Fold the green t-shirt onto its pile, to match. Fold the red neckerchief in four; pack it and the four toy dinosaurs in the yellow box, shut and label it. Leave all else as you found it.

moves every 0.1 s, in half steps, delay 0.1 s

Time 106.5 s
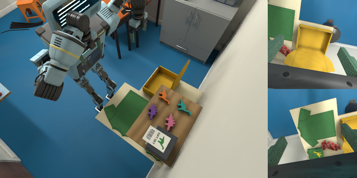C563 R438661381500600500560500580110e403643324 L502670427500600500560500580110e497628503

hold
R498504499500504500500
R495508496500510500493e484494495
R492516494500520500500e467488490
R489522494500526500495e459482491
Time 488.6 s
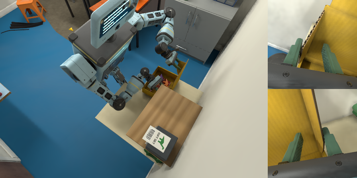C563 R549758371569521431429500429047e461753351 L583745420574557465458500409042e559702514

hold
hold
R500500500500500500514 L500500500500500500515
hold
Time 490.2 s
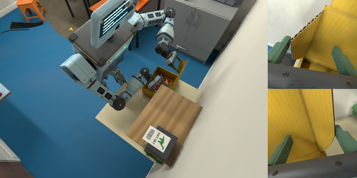C563 R549757371569521431429500429084e461753351 L583745420574557465458500409084e559702514

R502460497498502496500e484480521 L501460498e483510509
R503444500e480464522 L500444500500500497500e474504510
R500440500498500499500e478456521 L500440500500500497500e475490509
R498448499e478454521 L500448500498500499500e478480506
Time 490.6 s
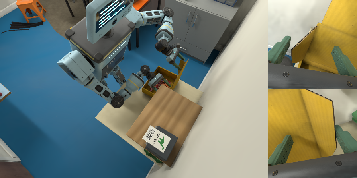C563 R550745371569518430429500430084e457746356 L583733420575556465457500410084e555702516

R500458500e478456521 L500456500e475484506
R499470502e476460524 L500468500e470498502
R498488503503500502500e471464528 L500488500502500501500e466504501
R498508503504500505500e476482524 L500508500502500504500e474508500
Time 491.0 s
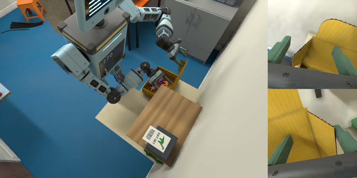C563 R549738371569519430429501430084e452737361 L583726420575556465457500409084e549701516

R499514502e486498512 L499512502e488508499
L499512502
hold
R500492500
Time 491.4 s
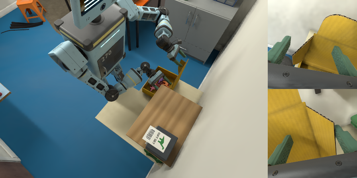C563 R549740371569521430429500430084e451737363 L583728420574557465458500409084e547702517

R496498502500498500503 L498496499501500498497
R488502509500492500500 L498492499503506500500
R477504517498486499494 L497486498504514498496
R463508525500480497500 L497478498505520496500
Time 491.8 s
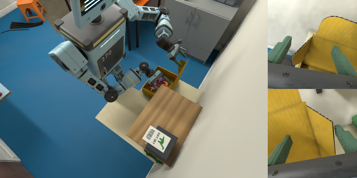C563 R547741373573521434433500426085e448739361 L583726420573558462453502412077e547700518

R458512528501472498491 L495476496507526498495
R471510515500470497500 L494474495508530499500
R484510501498470496495 L495474494508530499495
R490512490498470496500 L495476494508528496500
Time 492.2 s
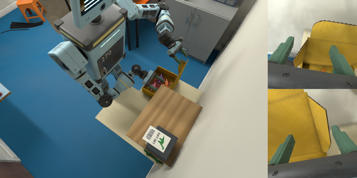C563 R540743376585519451450501413071e437741351 L582721419564559452436507424067e547694523

R488510486498468496494 L495478494508528496496
R486510482499468494500 L492476494508530499500
R486510479499470494495 L494476495508530499495
R485508481498470496500 L492480494508530496500
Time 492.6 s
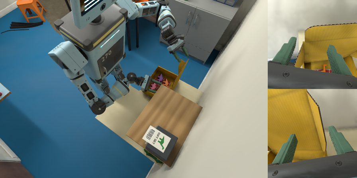C563 R537746372595516473472502404060e427737337 L580716418553562442421513440058e546689526

R485508481498468496494 L492482494508530496496
R485508481499468494500 L493480492508528499500
R485506483499470494495 L493480492508528499500
R487508487498470496500 L492482491510530497500
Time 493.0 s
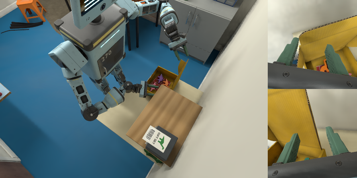C563 R533748368599512498498501400049e418731325 L578712416539566436409518463054e546686527

R490506490498470496497 L495482491510530497495
R493504492499470494500 L494482488507530498500
R498504496499468494500 L494480485507528498497
R501504498501468496500 L495482484510528497500
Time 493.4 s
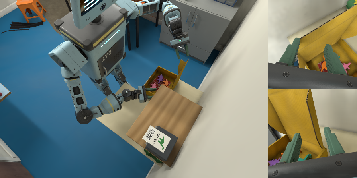C563 R532749367598509518518500402046e412728321 L577708413527569433404521482046e548684525

R504502498502470497500 L495484484510530497500e514492475
R505504496502472497500 L495488484507528498500e513492477
R506506492501474498500 L495490484507524498500
R507510491501474498500 L495496484508524499495
